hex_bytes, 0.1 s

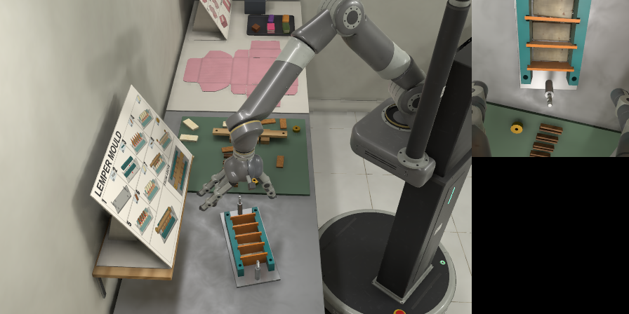R 0 1141 1057, -3 100 0, -98 -3 -19, 152, tips 0 -92 176, 30 125 157, 0 90 178, -30 124 158. Base. Camera 1269, -1 68 74, 100 2 0

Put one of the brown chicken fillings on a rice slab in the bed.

7DA8057D980080080017380083A8058008008008007DB7FF800800800800800800
